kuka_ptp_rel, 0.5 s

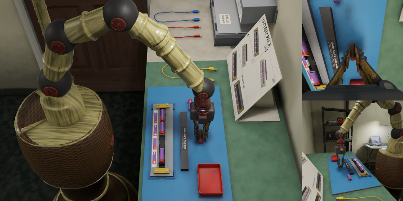R joints 0 20 36 89 1 34 86, 588 2 40, 0 1 -100, 100 6 0, 17. Torso joints 267. Camera 557 -970 1320, -11 67 -74, 99 10 -6

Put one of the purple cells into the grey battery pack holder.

PTP_REL {A1 0.03, A2 0.17, A3 0.03, A4 -0.11, A5 0.00, A6 -0.08, A7 -0.03}
GRIP(30.0)
